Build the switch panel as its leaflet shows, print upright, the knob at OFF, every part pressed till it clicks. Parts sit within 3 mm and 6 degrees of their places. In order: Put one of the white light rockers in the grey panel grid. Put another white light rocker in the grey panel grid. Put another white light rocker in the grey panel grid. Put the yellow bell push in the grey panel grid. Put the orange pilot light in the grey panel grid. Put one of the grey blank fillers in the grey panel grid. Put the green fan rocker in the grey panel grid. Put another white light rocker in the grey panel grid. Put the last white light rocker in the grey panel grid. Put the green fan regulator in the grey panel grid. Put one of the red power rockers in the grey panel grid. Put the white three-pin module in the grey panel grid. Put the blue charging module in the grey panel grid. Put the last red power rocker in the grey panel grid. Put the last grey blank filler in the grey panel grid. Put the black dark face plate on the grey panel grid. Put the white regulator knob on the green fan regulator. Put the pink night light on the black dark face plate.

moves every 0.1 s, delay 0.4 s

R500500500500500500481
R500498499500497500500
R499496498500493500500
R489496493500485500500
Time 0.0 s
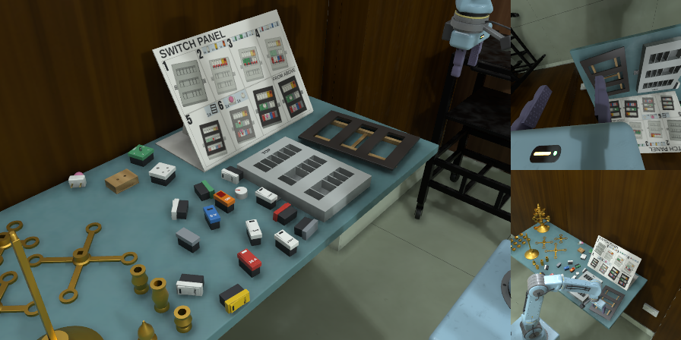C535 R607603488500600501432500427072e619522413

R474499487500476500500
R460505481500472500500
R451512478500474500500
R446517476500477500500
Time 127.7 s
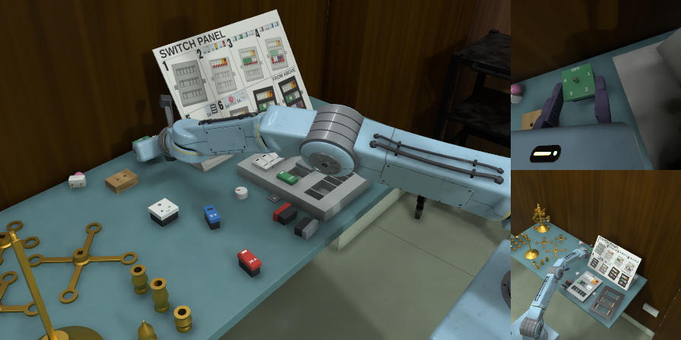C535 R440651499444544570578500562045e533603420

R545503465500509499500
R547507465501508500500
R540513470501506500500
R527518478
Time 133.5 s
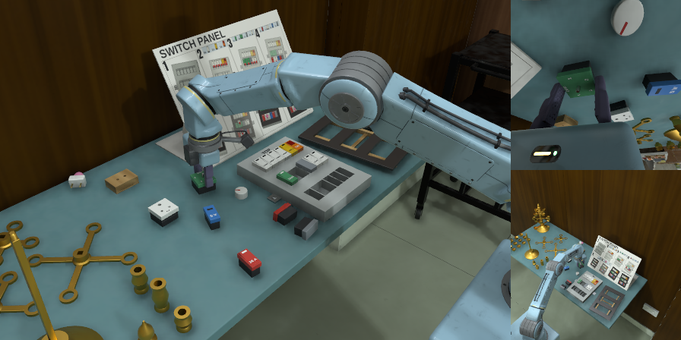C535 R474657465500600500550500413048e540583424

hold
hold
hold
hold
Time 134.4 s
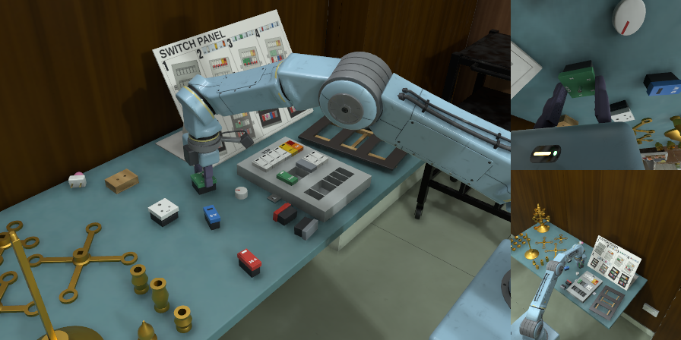C535 R474657465500600500550500413043e540583424

R545475504500492500500
R553480503500492500500
R558484504500492500500
R559488505500492500500
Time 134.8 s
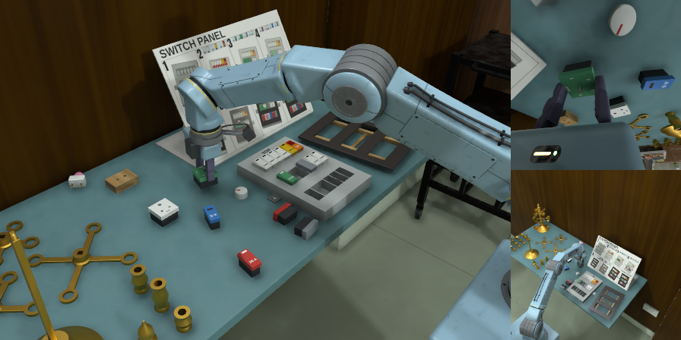C535 R477652465500600500551500414043e543578424

R558492505499491500500
R557495504499491500500
R549501504500492499500
R538508503500493499500
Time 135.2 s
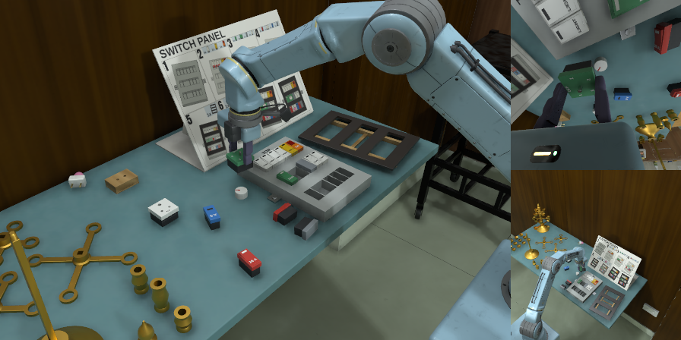C535 R499643467500600500561500421043e556557422

R521512502
R507511501500499500500
R500508500
Re496502498
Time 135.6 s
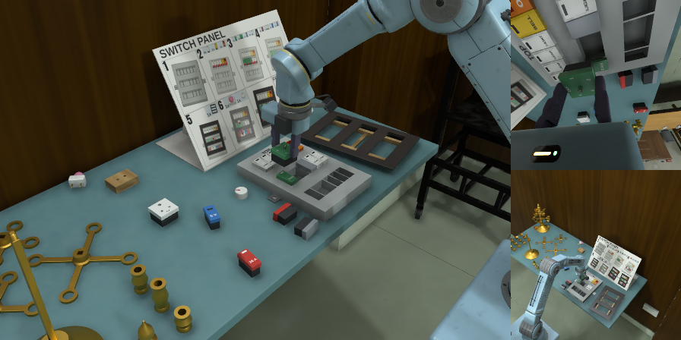C535 R522641469500600500571500429043e571544423

hold
R499499499
hold
hold
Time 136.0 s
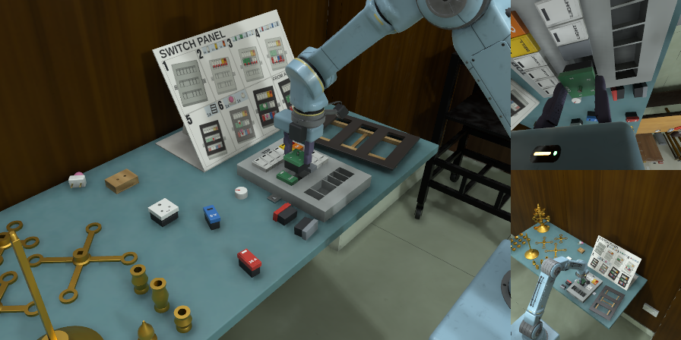C535 R528646469500600500573499432043e572544425

hold
hold
R500502500
R500504500501500500500
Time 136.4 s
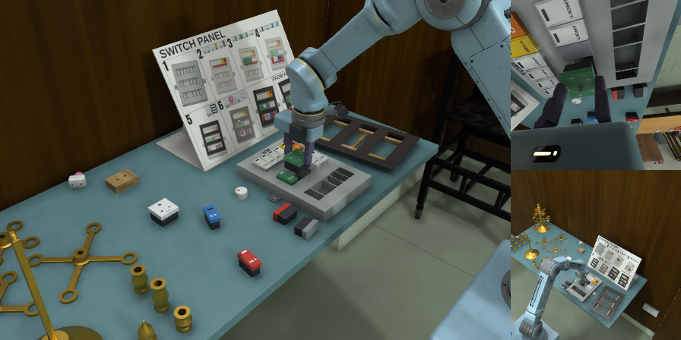C535 R528646469500600500573500432043e572544424

R500508500
R500512500
R500515501
R500513500
R500508500
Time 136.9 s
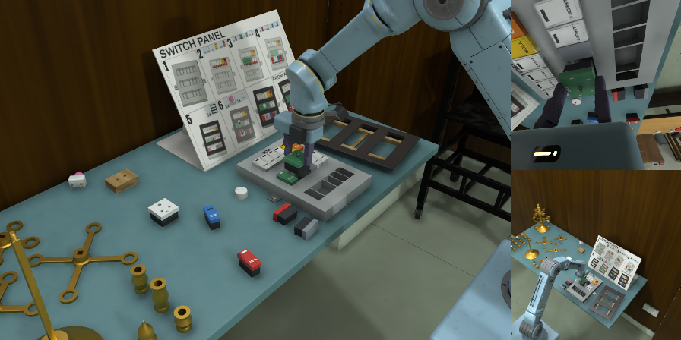C535 R528647469500600500573500432043e571544424

R500504500
hold
hold
R500506500
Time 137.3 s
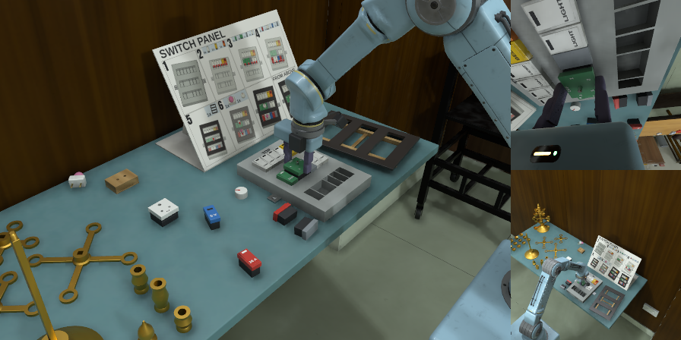C535 R528652469500600500573500432043e569546426

R500511500
R500514500
R500512500
R500513500
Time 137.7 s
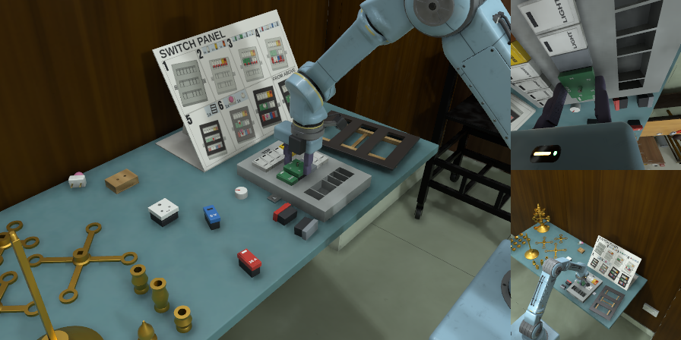C535 R528653469500600501573500432043e569547426

hold
hold
R500506500
R500500500
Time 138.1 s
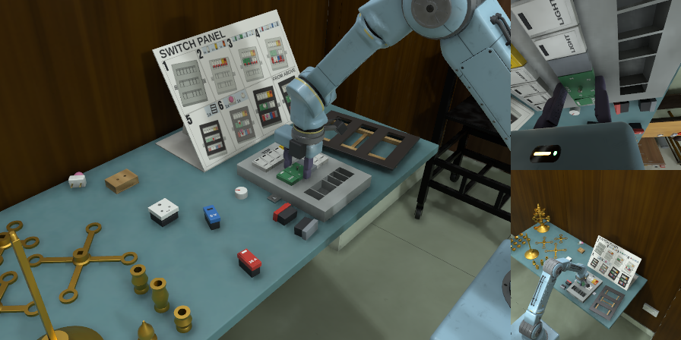C535 R528655469499600501573502432044e568548427

R500499500
R500498500499500500510
R500498500500500500509
hold
hold
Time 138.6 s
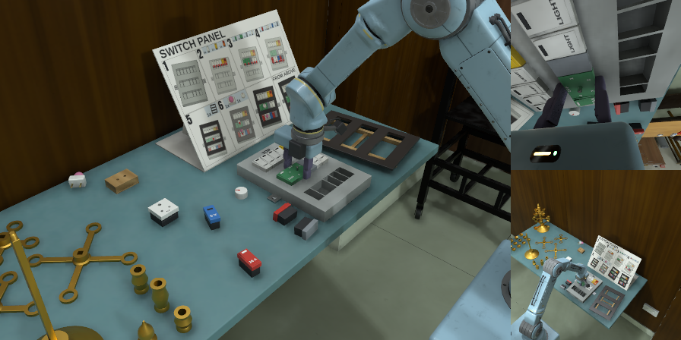C535 R528655469500600501573501432043e568548427

hold
hold
R500492501
R499484498
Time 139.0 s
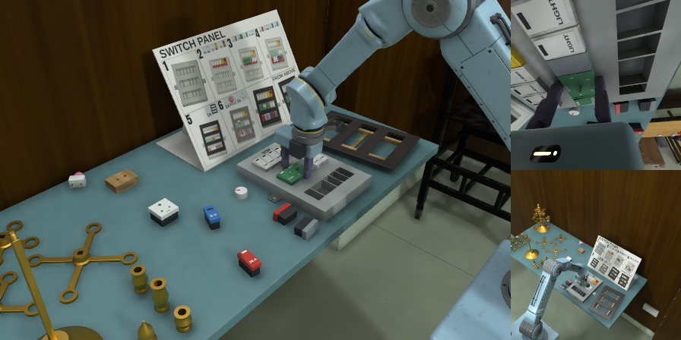C535 R528655469500600501573501432053e569548427

R495477485500501500500
R490476469500502500500
R484481455500503500500
R481488448500503500500e496490465
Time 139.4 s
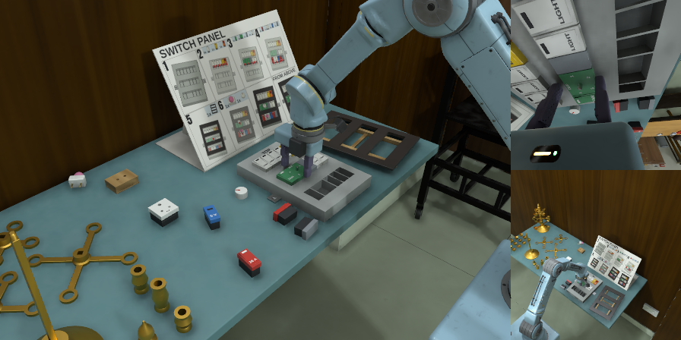C535 R528653469500600501573501432053e569547427

R479494444499503499500
R478496442499503499500
R478498443500503500500
R479500443500503500500
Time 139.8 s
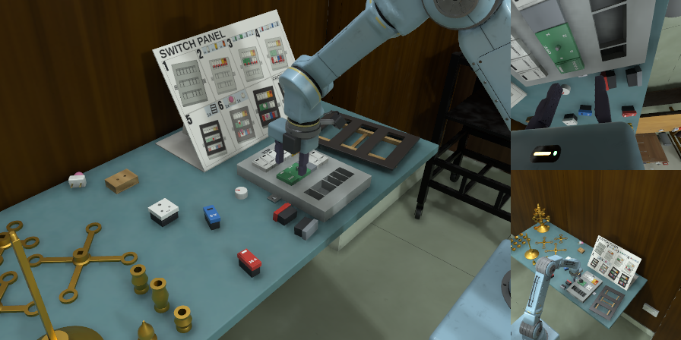C535 R523644455499600501571501429053e571541417

R479502443500503500500
R479505445500503500500
R481508453500503500500
R485510463499503500500e488508478
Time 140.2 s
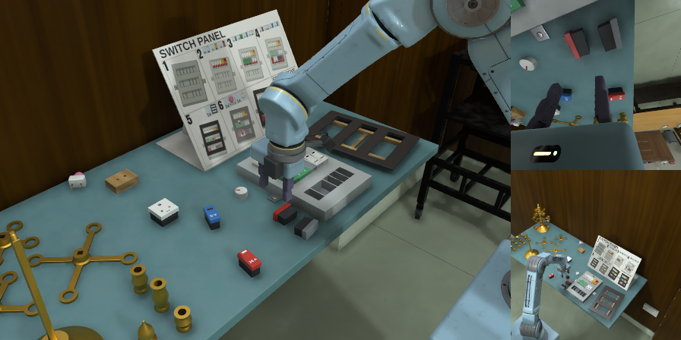C535 R513643430500600500567500426053e569539403

R491510476e490508485
R495509487500501500500
R498506496
hold
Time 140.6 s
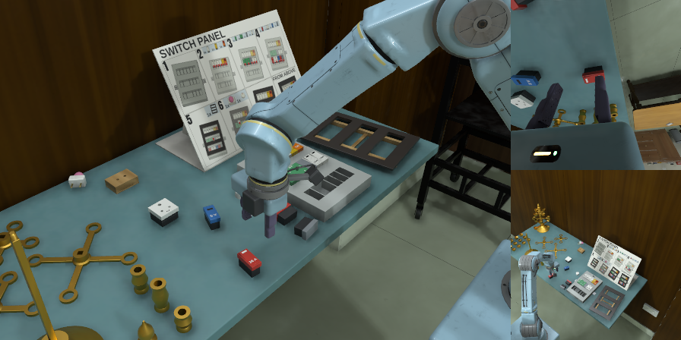C535 R505645408500600500564500423053e565541391

hold
hold
hold
hold
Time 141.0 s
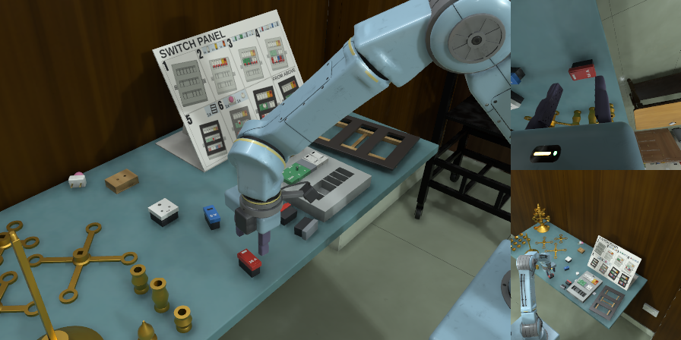C535 R503648403500600500563500422053e561543387

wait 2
R499505500
R498510499
R497517498
R497520498
R498518498
R498511499500500500495
